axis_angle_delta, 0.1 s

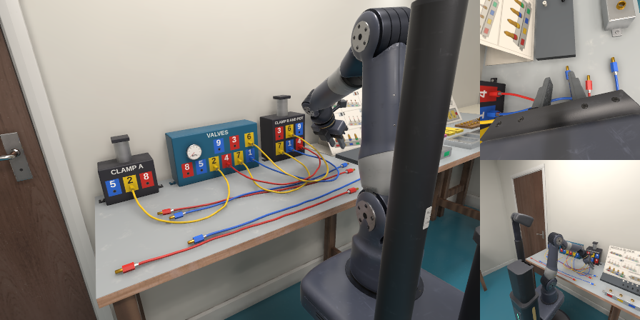R 445 -250 97, 13 -62 -77, -98 -20 -1, 32. Base. Camera -254 509 398, 85 -42 -33, -47 -88 -7

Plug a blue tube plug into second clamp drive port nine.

position: -0.2 -2.1 -3.7; rotation: -0.01 0.02 -1.00 3.4
